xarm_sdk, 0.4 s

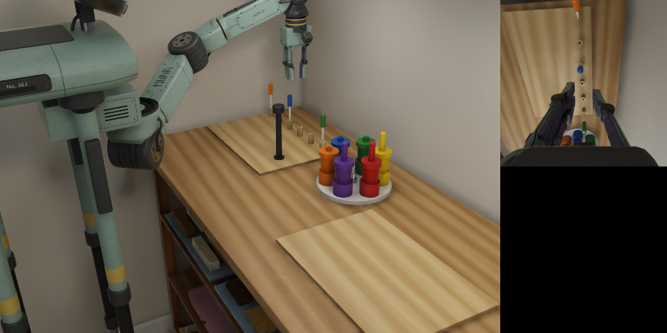R 794 199 207, 0 -1 -100, 100 -5 0, 30. Base. Camera -53 -1269 747, 37 81 -45, 90 -43 -3
arm.set_servo_cartesian([794.2, 198.6, 206.9, 179.8, 0.4, 87.0])
arm.set_gripper_position(214)
base.move(0.0, 0.0, 0.0)

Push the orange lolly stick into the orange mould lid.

arm.set_servo_cartesian([790.4, 304.7, 201.4, 179.8, -0.1, 88.9])
base.move(0.0, -0.1, 0.0)
